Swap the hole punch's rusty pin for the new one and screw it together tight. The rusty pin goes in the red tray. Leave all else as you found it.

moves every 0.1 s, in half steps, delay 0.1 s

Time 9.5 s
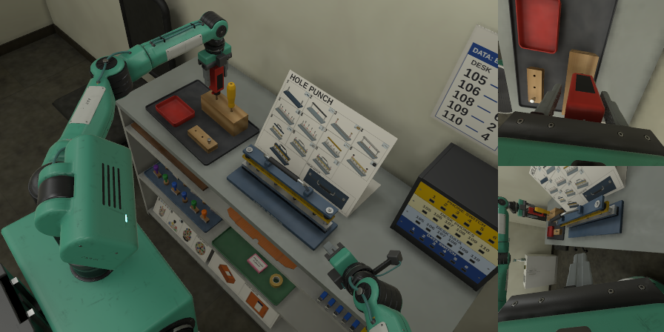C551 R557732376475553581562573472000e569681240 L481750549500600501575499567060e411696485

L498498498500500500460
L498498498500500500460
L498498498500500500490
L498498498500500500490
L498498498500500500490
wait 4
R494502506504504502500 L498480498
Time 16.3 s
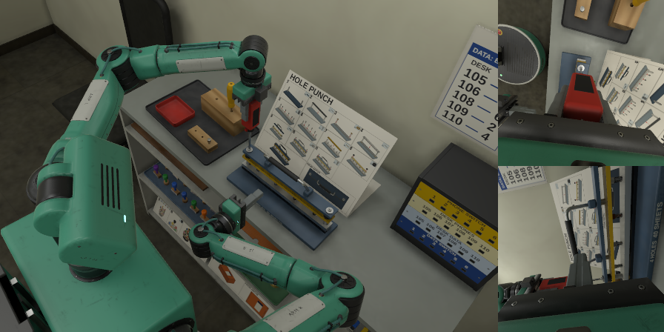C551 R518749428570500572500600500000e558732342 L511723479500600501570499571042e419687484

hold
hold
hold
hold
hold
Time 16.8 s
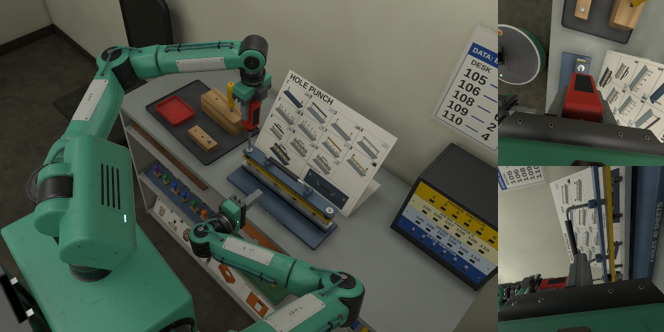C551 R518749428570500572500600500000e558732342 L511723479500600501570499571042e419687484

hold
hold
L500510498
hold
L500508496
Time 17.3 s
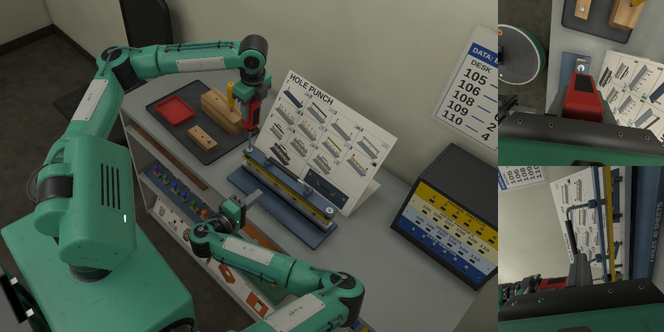C551 R518749428570500572500600500000e558732342 L511723479500600500570499571042e419687484

hold
hold
L498510496
hold
hold
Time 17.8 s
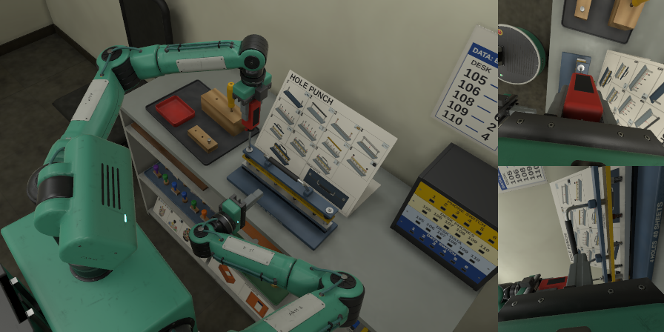C551 R518749428570500572500600500000e558732342 L511723479501600501570499571042e419687484

hold
hold
hold
hold
hold
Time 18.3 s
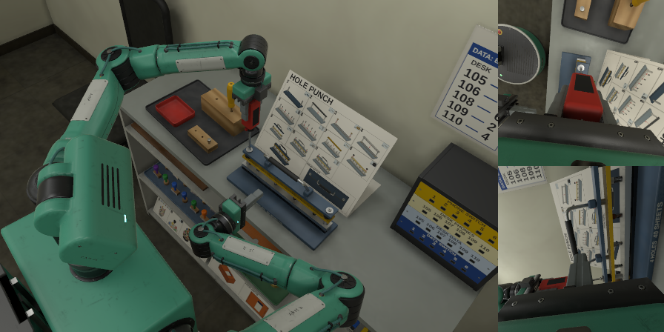C551 R518749428570500572500600500000e558732342 L511723479501600501570499571042e419687484

hold
hold
L500494496
L502478496498502502500
L512456494500506500500
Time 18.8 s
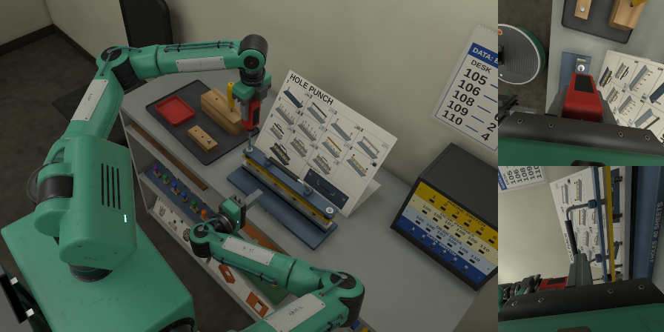C551 R518749428570500572500600500000e558732342 L511723479500600500570499571042e419687484

L528444490502508500500
L562460482502508500500
L592484470500510500500
L598498453500512500500e598486467
L592498434502512498500
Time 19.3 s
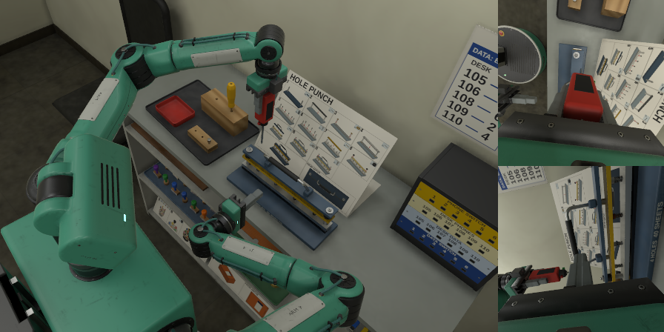C551 R518749428570500572500600500000e558732342 L526714474500600499576501565042e438682479

L582494422502512498500
L576494418500512498500
L578496416500512500500
L578498418500510500500e582490444
L580496414500512500500e582488436
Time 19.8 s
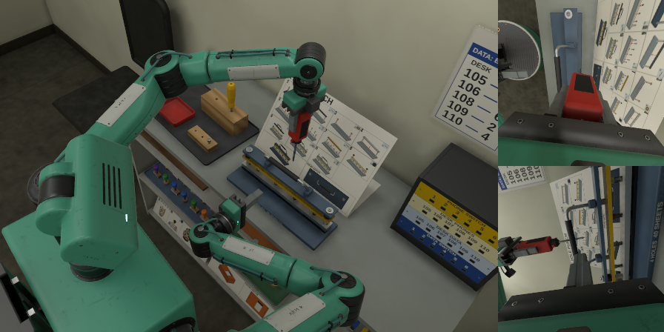C551 R518749428570500572500600500000e558732343 L546714457500600500582500558042e456680470

L576494416502512498500e580492432
L568496410502512498500e576496430
L558498406500510498500e568496432
L541500402500510498500e554500442
L520506408500510500500e538504456
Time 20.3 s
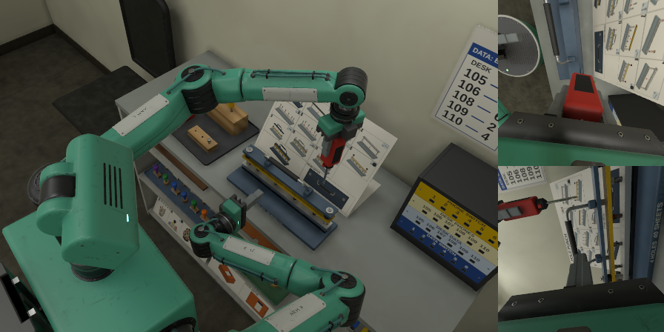C551 R519749428570500572500600500000e558732343 L567715432500600500588500548042e478678450

L506518438500510500500
L500524474
L498516496
L498504500
hold
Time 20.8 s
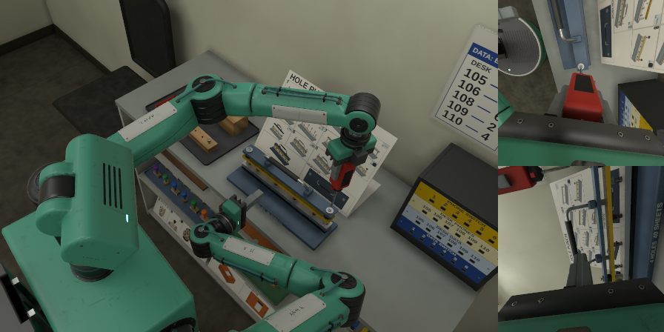C551 R519749428570500572500600500000e558732343 L569719421500600500590500543042e481680447

hold
hold
hold
hold
L496496500
hold
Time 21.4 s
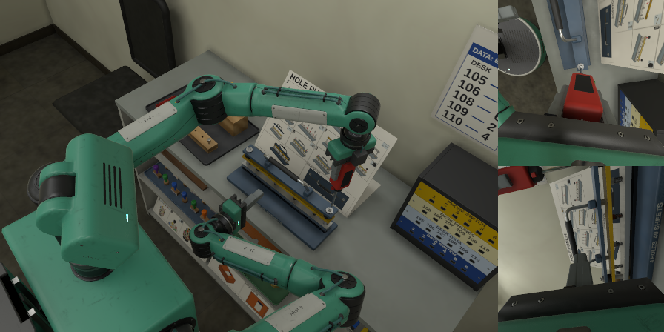C551 R519749428570500572500600500000e558732343 L569719421500600500590500543042e481680448

hold
hold
L498506498500502500500
L496516498
L496516500
L498508500
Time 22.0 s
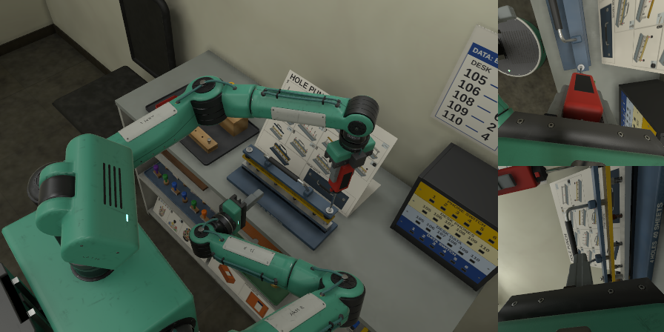C551 R519749428570500572500600500000e558732343 L569722421500600500591500542042e481682448

L498504498
L498506498
L498506498
L498508500
hold
